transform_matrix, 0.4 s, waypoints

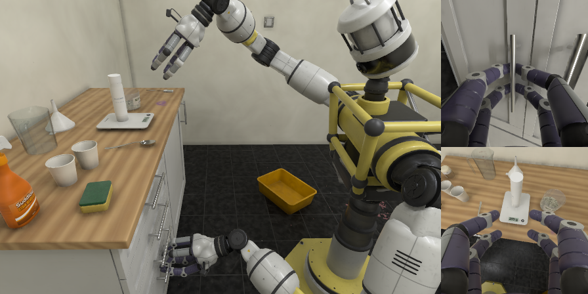R 920 -109 960, 65 18 -74, 28 -96 1, 73, tips 30 -49 235, 29 50 235, -29 48 235, -29 -48 235. L 870 256 218, 93 12 -34, 34 4 94, 0, tips 29 7 231, 29 -12 235, -29 -10 234, -29 9 232. Camera 561 958 1188, 9 -87 -48, -99 -11 0
right matrix: 0.708 0.278 0.649 0.920 0.211 -0.961 0.182 -0.109 0.674 0.008 -0.739 0.960; gripper: 0.073; thumb: 0.030 -0.049 0.235; index: 0.029 0.050 0.235; middle: -0.029 0.048 0.235; ring: -0.029 -0.048 0.235
left matrix: -0.124 0.339 0.933 0.870 0.992 0.040 0.118 0.256 0.003 0.940 -0.341 0.218; gripper: 0.000; thumb: 0.029 0.007 0.231; index: 0.029 -0.012 0.235; middle: -0.029 -0.010 0.234; ring: -0.029 0.009 0.232

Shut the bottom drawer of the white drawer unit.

right matrix: 0.708 0.279 0.649 0.920 0.211 -0.960 0.182 -0.109 0.674 0.008 -0.739 0.960; index: 0.029 0.049 0.235; middle: -0.029 0.049 0.235
left matrix: -0.124 0.339 0.933 0.862 0.992 0.039 0.118 0.255 0.003 0.940 -0.341 0.220; gripper: 0.068; thumb: 0.029 0.051 0.235; index: 0.029 -0.046 0.235; middle: -0.029 -0.046 0.235; ring: -0.029 0.047 0.235
